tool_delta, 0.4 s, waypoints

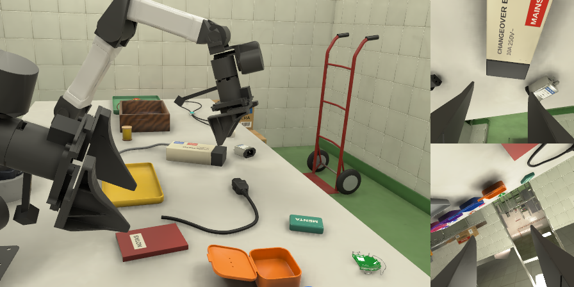R -111 238 460, 91 37 18, -7 -28 96, 75. L 32 286 944, 27 96 -8, 30 0 95, 75. Camera 358, 1 31 95, 100 -4 0

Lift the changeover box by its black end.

L500502506498499494499
